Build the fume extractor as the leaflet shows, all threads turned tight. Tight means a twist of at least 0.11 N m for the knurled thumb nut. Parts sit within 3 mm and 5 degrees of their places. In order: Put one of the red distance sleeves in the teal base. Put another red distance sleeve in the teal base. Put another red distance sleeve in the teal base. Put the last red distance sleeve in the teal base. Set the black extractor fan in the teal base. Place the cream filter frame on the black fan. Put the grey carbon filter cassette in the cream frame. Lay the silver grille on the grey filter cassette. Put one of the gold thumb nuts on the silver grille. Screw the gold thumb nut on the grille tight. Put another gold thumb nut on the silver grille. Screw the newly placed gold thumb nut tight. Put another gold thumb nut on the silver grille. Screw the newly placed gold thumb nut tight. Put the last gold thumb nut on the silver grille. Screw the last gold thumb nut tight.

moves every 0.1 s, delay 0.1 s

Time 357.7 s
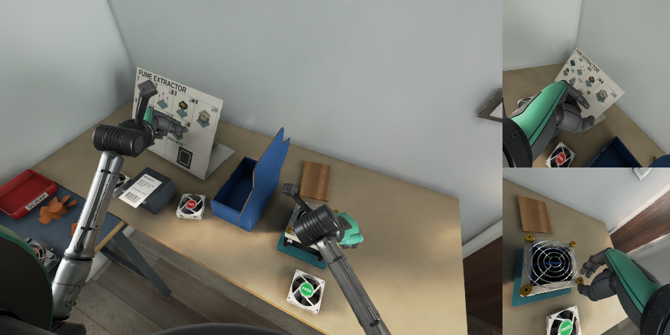C548 R546645318499600500587500550016t515531625i524562626m506563626r490540566l479539560e558606227 L451602377557564551567500426007t515469624i515437625m507456575r490460566l479461560e425603256 E515548

R501500499500452500500t501511497i499494498m500495498r500500499l500500499
R501500499500440501500t500501500i500499500m500498500r499500500l500501500e566484479
R501500498500437501500l500501500
R501499499500437501500r500500501l500500501
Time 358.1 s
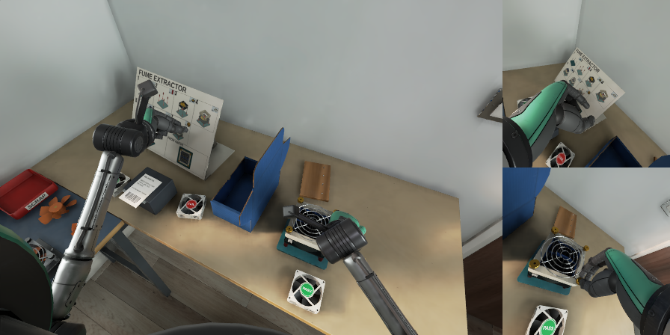C548 R546645318500600499548501588000t515541623i523555625m506556625r490540565l479539559e574603220 L452602377557564551567500426007t515469624i515437625m507456575r490460566l479461560e426603256 E515548

R501499500501437501500
R501499500501441501500
R502499500500445501500l500500499
R502499501500447501500
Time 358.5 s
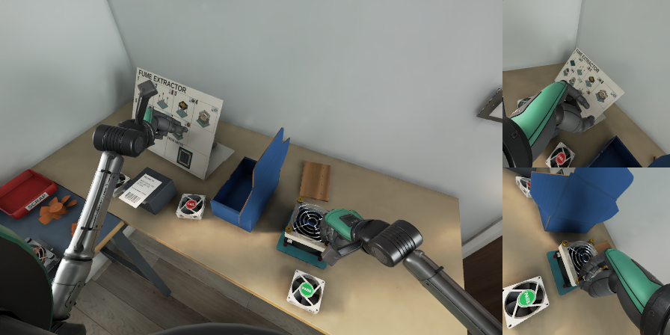C548 R546645317501600499463501593004t515537625i524557625m506556625r490540566l479539560e598590223 L451602377557564551567500426007t515469624i515437625m507456575r490460566l479461560e425603256 E515548

R502498502500448501500
R502499501500447501500
R501499501500442501500
R500500501499438501500
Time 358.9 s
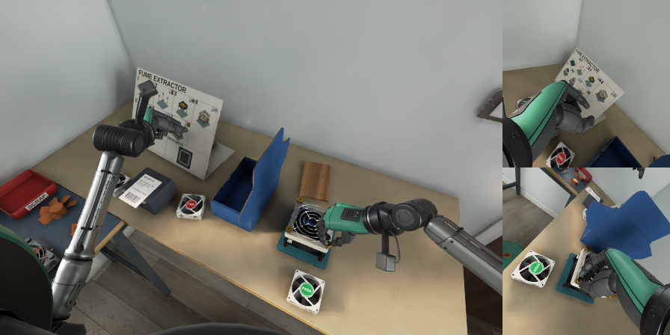C548 R547645317501600500410501544004t515537625i524557625m506556625r490540566l478539559e604581236 L451602377557564551567500426007t515469624i515437625m507456575r490460566l479461560e425603256 E515548

R499504502499436501500
R499507501499451501500
R499507500499496501500
R500506499500538500500
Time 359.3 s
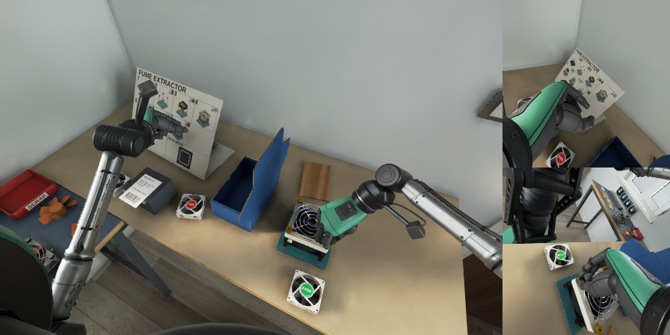C548 R547646318499600501406499465004t515537625i524557625m506555625r490540566l478539559e595580254 L451602377557564551567500426007t515469624i515437625m507456575r490460566l479461560e425603256 E515548

R502506497500559499500m500503502e526504453
R502505497500556500500t500501499m500504502
R502505498499534501500
R501505499499513501500i500499500m500504503
